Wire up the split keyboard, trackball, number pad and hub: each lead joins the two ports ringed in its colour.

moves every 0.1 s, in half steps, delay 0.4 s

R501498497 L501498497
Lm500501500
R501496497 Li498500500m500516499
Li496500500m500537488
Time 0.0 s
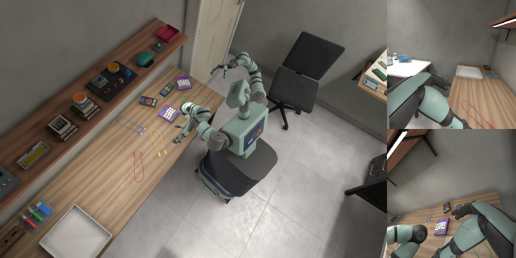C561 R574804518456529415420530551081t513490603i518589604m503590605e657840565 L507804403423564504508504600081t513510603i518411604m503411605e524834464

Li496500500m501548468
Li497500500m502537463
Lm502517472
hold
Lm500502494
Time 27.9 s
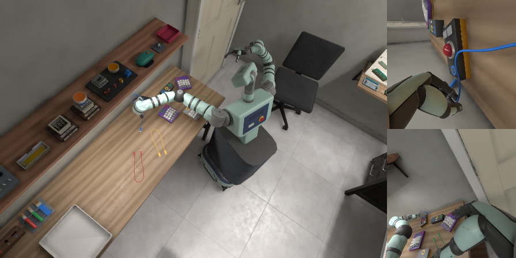C561 R599804558441529425431530566081t513490603i518589604m503590605e690840588 L431866493433568530453492412002t513469605i517453605m503455606e513833489

Lt500489497i500506498m501505497
Lt501482494i499509496m501507496
Lt502477491i498513494m501509495
hold
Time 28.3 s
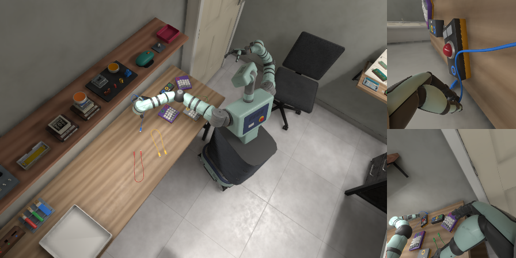C561 R599804558441529425431530566081t513490603i518589604m503590605e690840588 L431866493433568530453492412000t513469606i518457606m503459607e513833489

hold
hold
hold
hold
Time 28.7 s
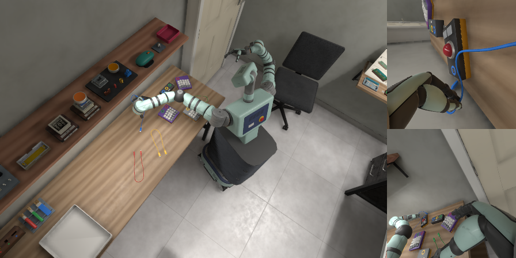C561 R599804558441529425431530566081t513490603i518589604m503590605e690840588 L431866493433568530453492412000t514466606i519458605m502460606e513833489

hold
L503482498
L507464496
L507446493
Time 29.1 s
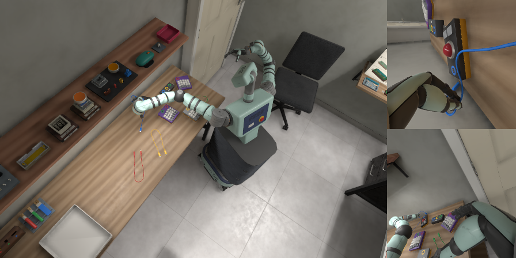C561 R599804558441529425431530566081t513490603i518589604m503590605e690840588 L431866493433568530453492412000t514466606i519458605m502462606e513833489

L508436490
L513434483
L517438475501504497500
L524450464502506492500m502505497
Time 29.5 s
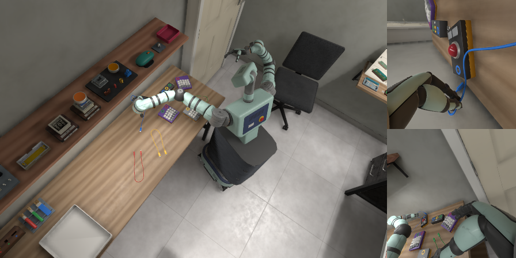C561 R599804558441529425431530566081t513490603i518589604m503590605e690840588 L432861492433568530453492412000t515466606i519458605m502462605e513831490

L531464452503508489500
L534470448503510489500
L531472452501508490500
L524478464500506493500
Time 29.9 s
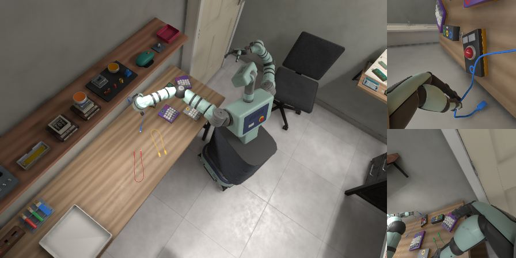C561 R600804558441528425431530566081t513490603i518589604m503590605e690840588 L435848488435569531452493413000t515466606i519458605m502463605e513820489

L517486478501504494500
L510492489
hold
hold
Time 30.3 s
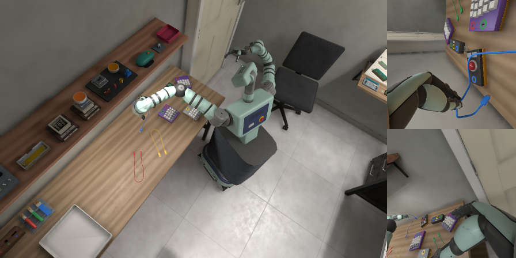C561 R599804558441528425431530566081t513490603i518589604m503590605e690840588 L441843478442573536446499416000t515465606i519458605m505462606e512809483

hold
B499504500
B495514500
B489529500
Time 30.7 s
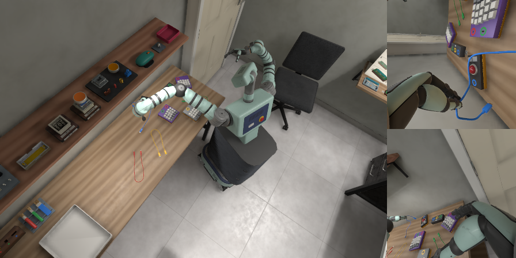C561 R599804558441528425431530566081t513490603i518589604m503590605e690840588 L443842476444574537445500416000t515465606i519458605m505462606e512806481

B484541500
B482548500
B482550501
B483546501
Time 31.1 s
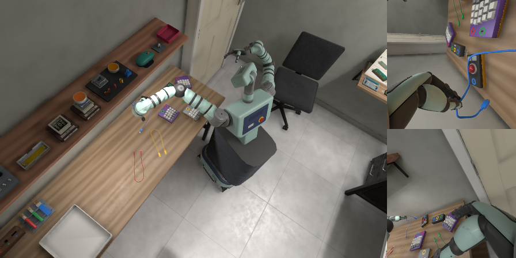C561 R598805556440528425431530566081t513490603i518589604m503590605e689840586 L441841474444574536445499416000t515465606i519458605m505462606e510806479

B486536500
B492522500
hold
hold
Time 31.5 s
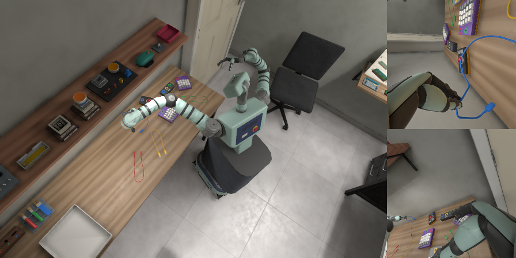C561 R584804535441529425431530566081t513490603i518589604m503590605e677840568 L427842453444574537445500416000t515465606i519458605m505462606e498806461

hold
hold
hold
hold
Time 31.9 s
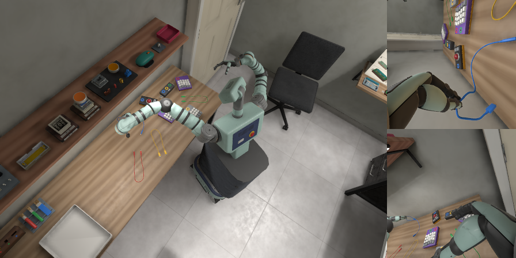C561 R579804528441529425431530566081t513490603i518589604m503590605e671840559 L423842446444574537445500416000t515465606i519458605m505462606e492806452

hold
hold
hold
hold
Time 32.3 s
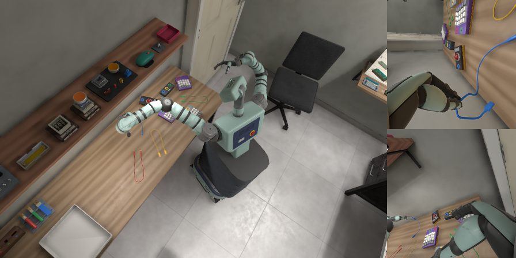C561 R579804529441529425431530566081t513490603i518589604m503590605e670840559 L423842446444574537445500416000t515465606i519458605m505462606e492806452

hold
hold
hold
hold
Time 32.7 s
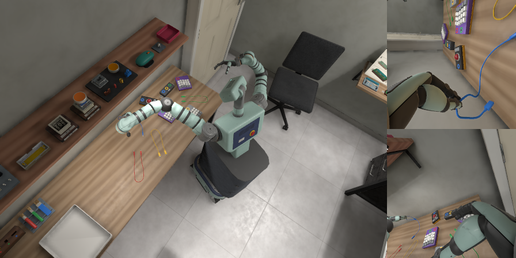C561 R580804529441528425431530566081t513490603i518589604m503590605e670840559 L423842447444574537445500416000t515465606i519458605m505462606e492806452

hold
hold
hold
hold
